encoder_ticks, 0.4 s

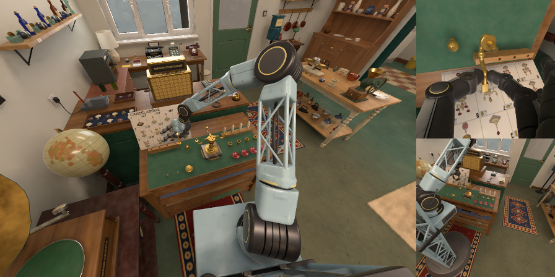R joints 18 46 52 109 -43 29 -43, 687 309 192, 14 33 -93, -17 94 30, 2, tips 0 -14 175, 30 99 175, 0 11 177, -30 107 171. Torso joints 535. Base. Head -8 49. Camera 17 193 909, 65 -9 -75, -14 -99 0
2255,2576,2643,3289,1554,2378,1558,2,0,-14,175,30,99,175,0,11,177,-30,107,171,535,0,0,2048,1957,2605

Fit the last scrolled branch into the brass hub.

2422,2523,2785,3325,1640,2487,1461,0,0,8,164,30,99,175,0,-21,159,-30,109,170,536,0,0,2048,1955,2605
